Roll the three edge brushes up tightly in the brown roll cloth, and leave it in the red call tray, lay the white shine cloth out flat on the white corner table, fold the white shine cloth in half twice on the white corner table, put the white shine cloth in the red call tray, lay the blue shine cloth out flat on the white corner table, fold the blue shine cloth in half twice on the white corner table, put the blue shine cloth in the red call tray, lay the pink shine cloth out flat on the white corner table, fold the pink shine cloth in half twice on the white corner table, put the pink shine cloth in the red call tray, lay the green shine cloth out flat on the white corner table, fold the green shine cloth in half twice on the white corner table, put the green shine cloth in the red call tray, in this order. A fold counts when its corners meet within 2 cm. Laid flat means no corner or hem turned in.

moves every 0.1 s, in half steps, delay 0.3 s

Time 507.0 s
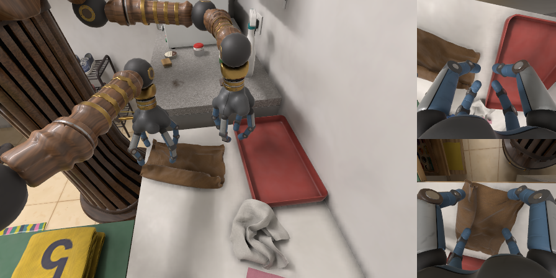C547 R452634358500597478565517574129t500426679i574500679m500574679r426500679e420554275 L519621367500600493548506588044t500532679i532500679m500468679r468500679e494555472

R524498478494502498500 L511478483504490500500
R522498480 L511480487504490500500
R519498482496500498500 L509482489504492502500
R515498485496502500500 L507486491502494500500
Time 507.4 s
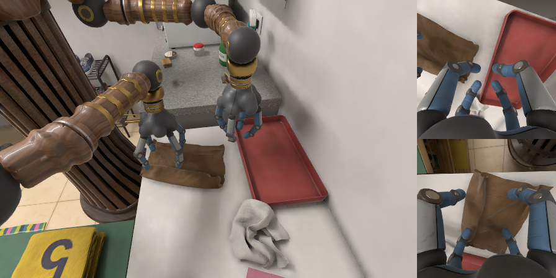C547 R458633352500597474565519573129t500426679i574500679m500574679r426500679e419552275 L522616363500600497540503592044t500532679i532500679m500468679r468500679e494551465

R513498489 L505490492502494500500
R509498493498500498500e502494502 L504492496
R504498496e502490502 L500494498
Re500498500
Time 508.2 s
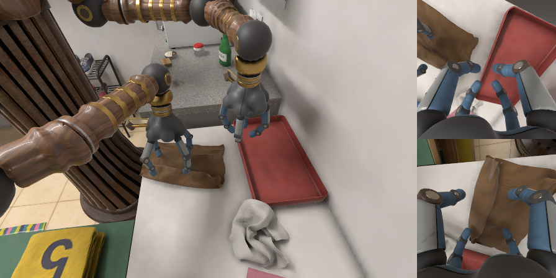C547 R464633347500596471566522572129t500426679i574500679m500574679r426500679e419550275 L525612360500600500533500594044t500532679i532500679m500468679r468500679e493548460

R498506500
R498506500
R498508500
R498508500
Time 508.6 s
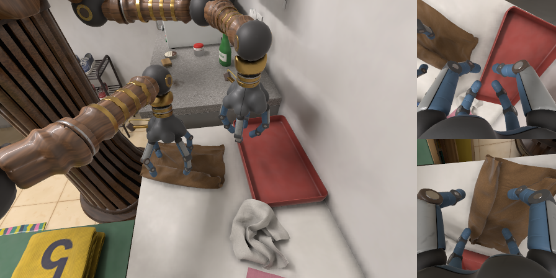C547 R464635347500596471566522572129t500426679i574500679m500574679r426500679e419551275 L525612360500600500533500594044t500532679i532500679m500468679r468500679e493548460

R500506500
R500504502
R498504502
hold
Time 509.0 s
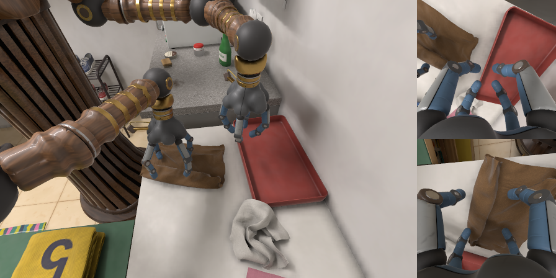C547 R464637346500596471566522572129t500426679i574500679m500574679r426500679e419552275 L525612360500600500533500594044t500532679i532500679m500468679r468500679e493548460

R498502500
hold
hold
hold
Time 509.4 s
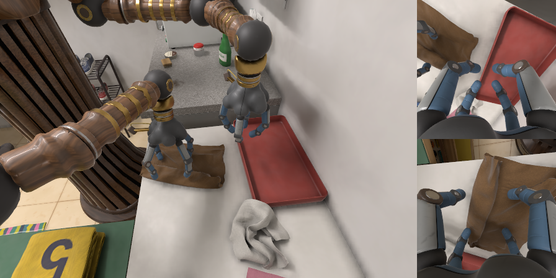C547 R464638346500596471566522572129t500426679i574500679m500574679r426500679e419553275 L525612360500600500533500594044t500532679i532500679m500468679r468500679e493548460

R500496504t500505500i496500500m500496500r504500500
R503492508502502500500i495500500m500495500r505500500
R503490510t500505500r505500500
R503492512502504500500t500505500i495500500m500495500r505500500
R505494512502504500500t500505500i495500500m500495500r505500500
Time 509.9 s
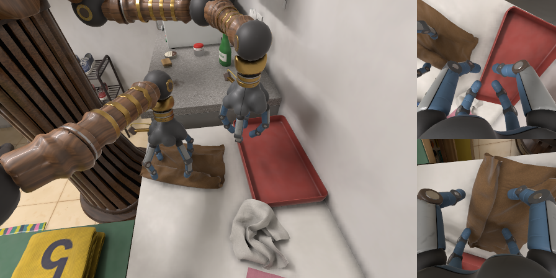C547 R464637347500596471566521572125t500428679i573500679m500573679r427500679e419553275 L525612360500600500533500594044t500532679i532500679m500468679r468500679e493548460

R507494511504504500500t500501500i499500500m500499500r501500500
R507496513504504500500t500505499i492500499m500492499r508500499
R509498515504506500500t500501500i498500500m500498500r502500500
R511500515504506500500t500505499i493500499m500493499r507500499
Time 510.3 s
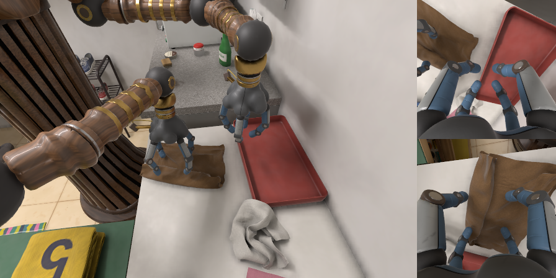C547 R465636349499596473568520571113t500434679i567500679m500567679r433500679e420553276 L525612360500600500533500594044t500532679i532500679m500468679r468500679e493548460

R511500517504508498500t500499500i501500500m500501500r499500500
R514500519504508498500e511506511
R516500519506508500500e511504511
R518500519506510500500
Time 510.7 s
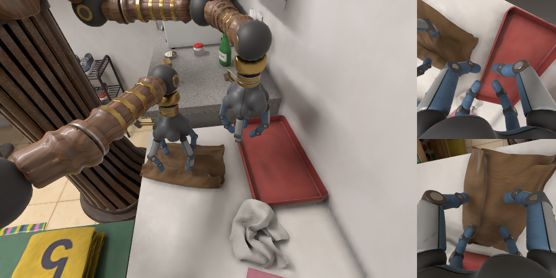C547 R468636352498597476571518568105t500437678i562500678m500562678r438500678e422555278 L525612360500600500533500594044t500532679i532500679m500468679r468500679e493548460

R516500519506510500500
R515502517506508500500
R513502517506508498500
R511502515506508498500
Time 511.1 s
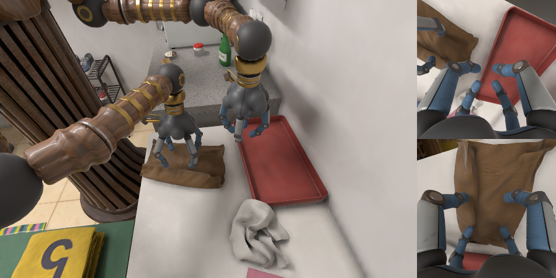C547 R472636356497598480576515563109t500436678i564500679m500564678r436500678e424556280 L525612360500600500533500594044t500532679i532500679m500468679r468500679e493548460

R509502513506506500500
R507502509506504500500
R506502506
R502504502504502498500
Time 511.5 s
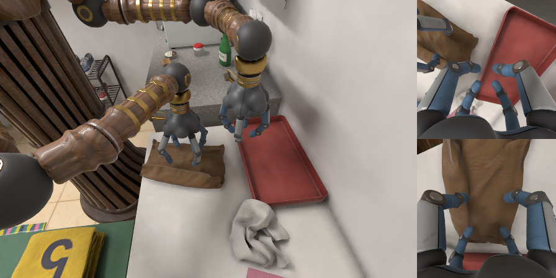C547 R475637360497599485580512559109t500436678i564500679m500564678r436500678e425559281 L525612360500600500533500594044t500532679i532500679m500468679r468500679e493548460

R500504502506502500500
R498506500506500500500
R498508500506500498500
R498510500506500498500
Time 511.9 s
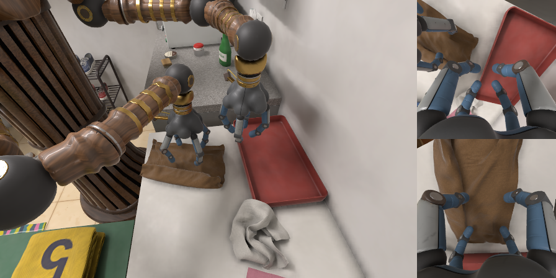C547 R476638361497599488581509558109t500436678i564500679m500564678r436500678e424561280 L525612360500600500533500594044t500532679i532500679m500468679r468500679e493548460

R500508500504500500500
R500508502504500500500
R498508502
R498506502504500500500
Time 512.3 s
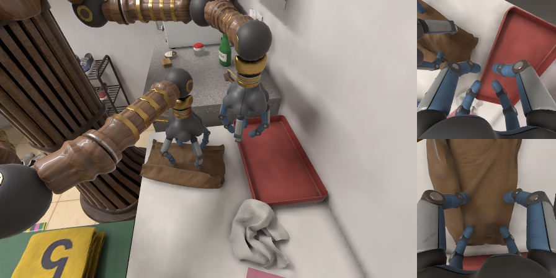C547 R476640361497600493581506558109t500435678i564500679m500564678r436500678e422563279 L525612360500600500533500594044t500532679i532500679m500468679r468500679e493548460

R498504500
hold
R498500500500500498500
hold
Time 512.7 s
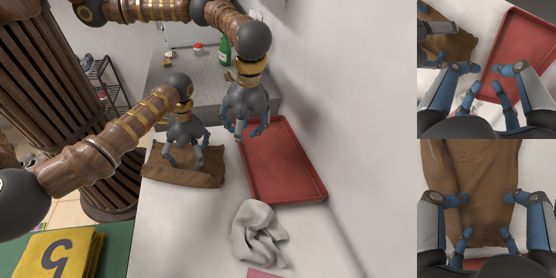C547 R477642361497600496581505558109t500436678i564500679m500564678r436500678e420565278 L525612360500600500533500594044t500532679i532500679m500468679r468500679e493548460

Rm499501501
Rt500498500i503500500m499503501r497500500
hold
R498498498t500497500i503500500m499504500r497500500
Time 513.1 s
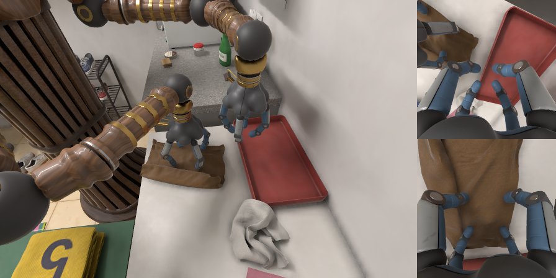C547 R476642361498600496581504558109t500435678i564500679m500564679r436500678e420565278 L525612360500600500533500594044t500532679i532500679m500468679r468500679e493548460

R498500496t500497500i503500500m500506500r497500500
R498500496m500506500
Rt500496500i504500500m500507500r496500500
R500500498
R500500498t500496500i504500500m500507500r496500500
